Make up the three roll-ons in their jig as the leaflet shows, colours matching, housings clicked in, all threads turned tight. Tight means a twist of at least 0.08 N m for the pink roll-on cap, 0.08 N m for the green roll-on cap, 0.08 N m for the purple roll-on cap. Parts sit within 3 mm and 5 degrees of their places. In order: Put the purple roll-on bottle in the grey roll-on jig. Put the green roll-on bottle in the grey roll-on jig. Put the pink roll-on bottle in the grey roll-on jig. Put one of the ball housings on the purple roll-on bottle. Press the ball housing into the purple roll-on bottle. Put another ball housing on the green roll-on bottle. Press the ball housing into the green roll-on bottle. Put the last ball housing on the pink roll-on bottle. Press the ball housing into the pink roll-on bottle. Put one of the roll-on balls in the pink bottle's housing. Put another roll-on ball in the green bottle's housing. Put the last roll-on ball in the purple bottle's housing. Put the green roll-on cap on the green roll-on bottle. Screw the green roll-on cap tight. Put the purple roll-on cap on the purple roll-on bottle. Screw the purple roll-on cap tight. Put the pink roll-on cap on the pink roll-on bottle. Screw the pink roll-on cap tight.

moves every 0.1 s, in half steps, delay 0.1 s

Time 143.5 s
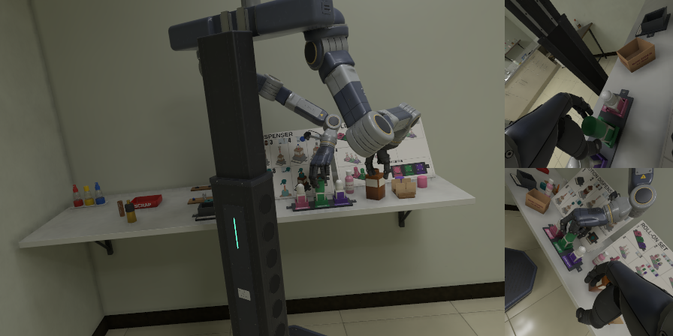C514 R599599576500600500459500591049t515515624i524579626m507579625r490540566l478539559e568547492 L552611608501600500553500585047t516484624i524422625m507422625r490460565l479461559e515517655

L498498499500406500500
L497498501500406500500
L497498501499406497500
L498498499499412497500e467464527
L498498499498428499500
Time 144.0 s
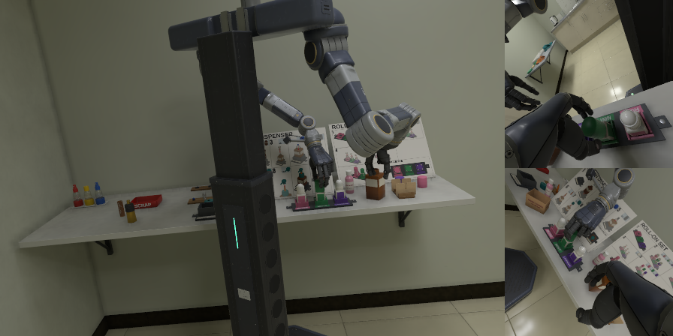C514 R599599575500600500459500591049t515515624i524579626m507579625r490540566l478539559e568547492 L552611608501600501467500594047t516484624i524422625m507422625r490460566l478461560e495516668

L500498500500450500500t499495500i500505500m500505500
L501498498500474500500
L501500498498490499500t500495500i500505500m500505500
L498500499t500496500i500505500m500505500
Lt500496500i500505500m500505500
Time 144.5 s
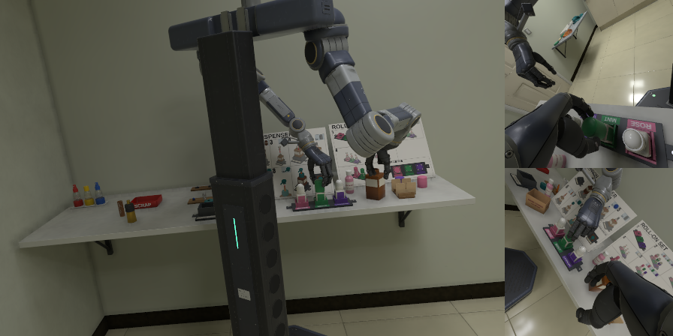C514 R599599575500600500459500591049t515515624i524579626m507579625r490540566l478539559e568547492 L552611608500600500438500579037t515480624i524427625m507428625r490460566l478461560e497507669

Lt500496500i500505500m500505500
L498500499503508499500t500501500i500501500m500505500
L498502499503528499500t501489498i499505499m499504499l500500499
L498502499500552500500t502474493i499511497m499509496r500500497l500500497
L497502501500574500500t503465488i498516495m499513494l501500497
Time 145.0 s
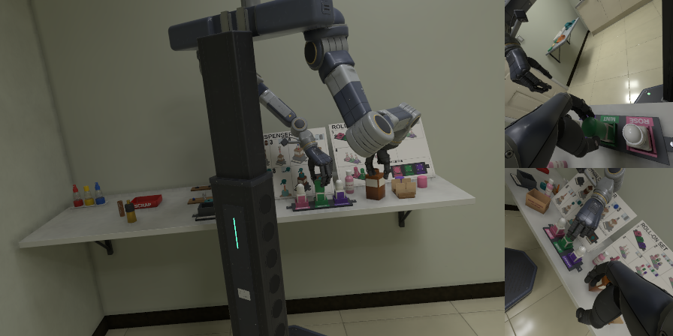C514 R599599575500600500459500591049t515515624i524579626m507579625r490540566l478539559e568547492 L552611608501600501451500587031t515478625i524432625m506433625r490460566l478461559e495509669

L497502501500590500500t503464486i498517494m500515493r500500497
L498504499502594501500i498518494r500500497l501499498
L497504496502594501500l501499498
L497504498502594501500t502466487r500500497l500500498
L497504498502596501500r500500497l500500498
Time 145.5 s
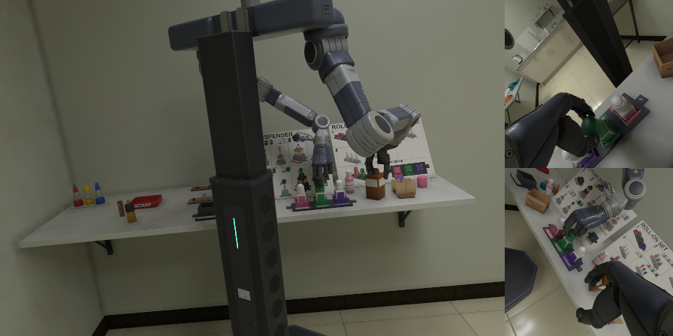C514 R599599575500600500459500591049t515515624i524579626m507579625r490540566l478539559e568547492 L552611608501600500532500595028t516475624i525432625m507433624r491460561l479460555e505518662

L497502498502596501500
L497502501502592501500m499515494r499499497l500499498
L497504501503584499500
L498504499501574498500
L497502501500562500500r500499499l500499499
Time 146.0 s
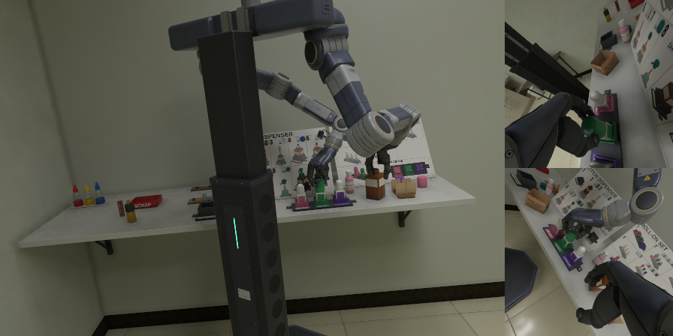C514 R599599575500600500459500591049t515515624i524579626m507579625r490540566l478539559e568547492 L552611608500600500592500539028t516475624i525432625m506433624r490459557l478459552e523516646

L497502501503552499500
L497502501503544499500
L497502501501538498500r500498499
L499504502501532498500
L498504503503522499500t497466486i497518494
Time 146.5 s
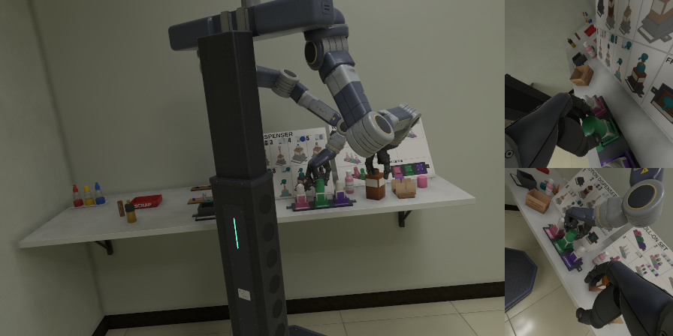C514 R599599575500600500459500591049t515515624i524578626m507579625r490540566l478539559e568547492 L552611608500600500600500497028t520475624i524432625m505434624r490457556l478458551e530514638

L498502503501512498500
Lt493466487m501513495
hold
Lt491467487i498520494
L497502505503502499500t494479494i499512497m500508497
L497504505503500499500t499496499i500502499m500502499
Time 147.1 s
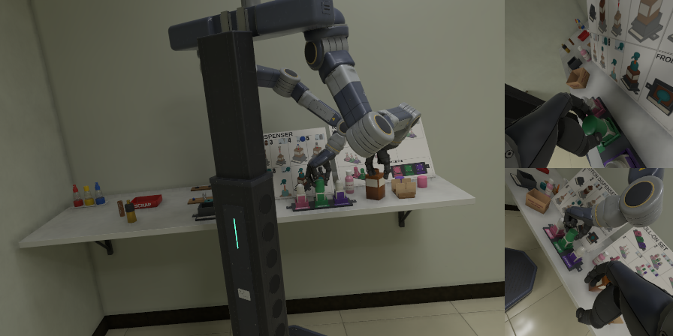C514 R599599575500600500459500591049t515515624i524579626m507579625r490540566l478539559e568547492 L552611608500600499600500491028t522475624i523431625m505434624r490457556l478458551e531514637

R499500502501504498500t500497500i500504500m500503500 Lt500501500i500499500m500499500
R499502506501516498500 L498502503501500498500t500502500i500497500m500497500
R499502513501530498500 Lt499503500i500496500m500496500
R502504522502544497500 Lt498506500i500494500m500493500r500501501l500501501
R504506525504554497500 L498490499t496509500i500492500m501489501r500501502l500500503
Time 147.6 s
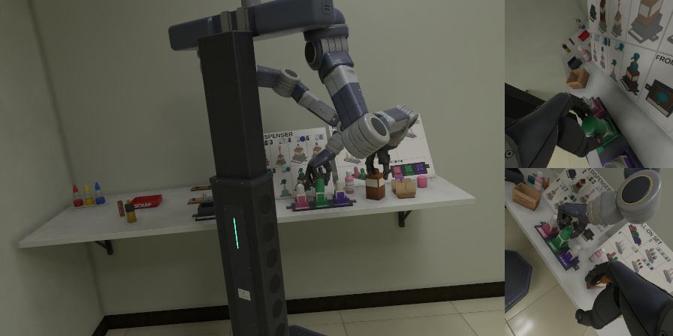C514 R600600577501600501470500595055t515512624i524582626m507582625r490540566l478539559e564548492 L552612608500600500600500491034t522478624i524428625m505431624r490457556l478458551e530514637

R508506527504562497500 L497464498500502500500t495507500i500495500m501492501r500502506l501502505
R513506530504564497500 L496442503500498500500t495503500r500501504l500501503
R517504535505564498500 L497438514501486498500r500502506l501502504
R523502538505562498500 L493444528501470498500r500501505
R528498541504562500500 L490446543500452500500l501501503
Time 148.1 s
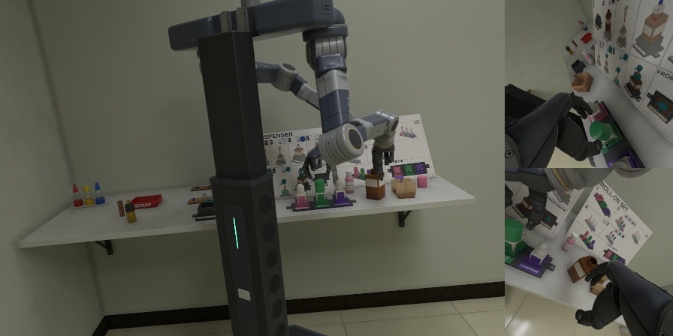C514 R603602585503600503526496596055t515512624i524582626m507582625r490540566l478539559e549554498 L552601610501600501600499495050t516486624i524421625m506421625r490459562l478460556e529507642

R532494545504562500500 L489448553500440500500
R541490550502562501500 L490450556498434499500
R549486557499562502500 L489450558498432499500r500500501l500500501
R556484563498562503500 L489448558500432500500
R563490567498564503500 L489448558500434500500
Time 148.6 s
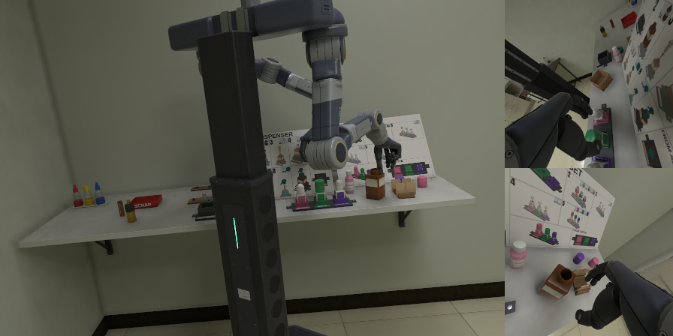C514 R614600599504600503575495565055t515512624i524582626m507582625r490540566l478539559e545563519 L549587624501600500587499549050t516486624i524421625m506421625r490460566l479461559e514499661

R568504572495564504500 L489450558500434500500
R566518575495564504500 L489450558500432500500
R561532575497564505500 L490450556500432500500
R550544571498560503500 L490450556500434500500
R535552565500554500500 L490452556500434500500
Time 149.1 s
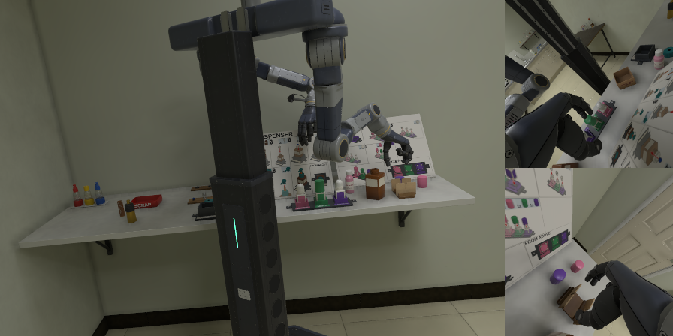C514 R632603619499600499599501511055t515512624i524582626m507582625r490540566l478539559e556565557 L547573640500600501540499592050t516486624i524421625m506421625r490460566l479461560e492492673

R522550556501546498500 L489454558498432499500
R514542540502536497500 L488454562498434499500
R510530528502526497500 L489454565500434500500
R505520516503516499500 L490458568500434500500
R502510508503508499500 L490466572499434497500
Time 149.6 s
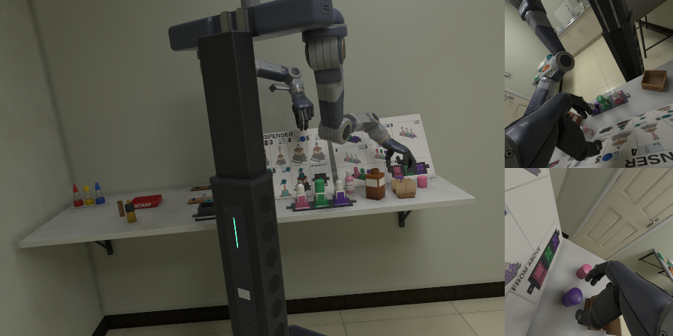C514 R638615634500600499596500471055t515512624i524582626m507582625r490540566l478539559e564555579 L544560657500600501477500597050t516486624i524421625m506421625r490460566l479461560e470484676

R502504501501504498500 L489474574499434497500
L488490576498434499500
L488512576498432499500
L489534574499434497500
L488558567501436498500
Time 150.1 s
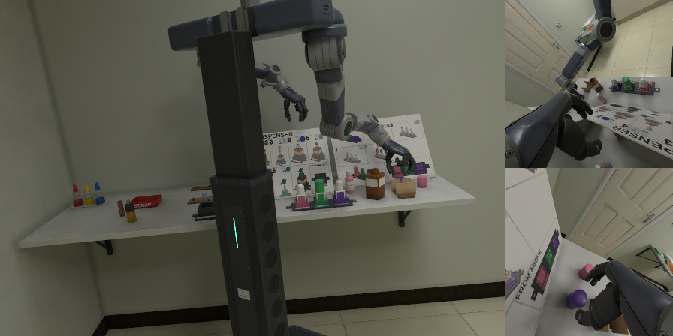C514 R639616635501600500594499467055t515512624i524582626m507582625r490540566l478539559e566553581 L541556679501600499423501563050t516486624i524421625m506421625r490460566l479461560e453480675

L487572557502440501500
L489572540502450501500
L491564525502464501500
L494548510503476502500
L497528505503486502500
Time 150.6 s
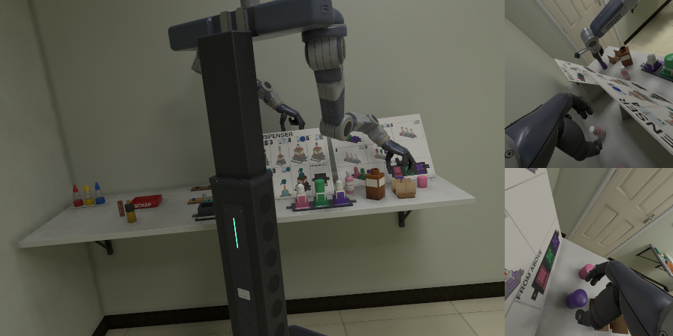C514 R639616635501600500595499467055t515512624i524582626m507582625r490540566l478539559e566553581 L538574693501600500402501518050t516486624i524421625m506421625r490460566l479461560e449486674

hold
L499502497
L500500496500500500500
hold
R499504497
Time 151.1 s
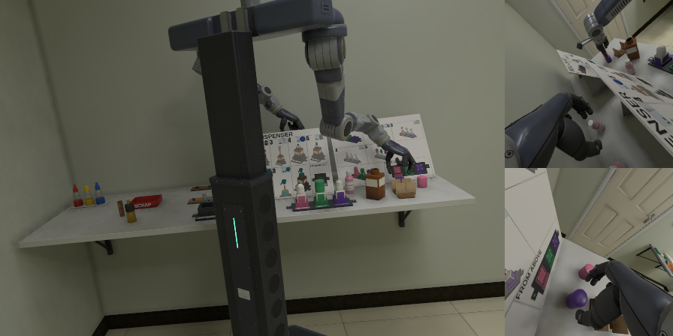C514 R639616635501600500595499467055t515512624i524582626m507582625r490540566l478539559e566553581 L537578694501600501401500511050t516486624i524421625m506421625r490460566l479461560e450487674

R499514497501500503500
R500524496
R500530496
R499530497t500506500i500496500m500495500
R499526497
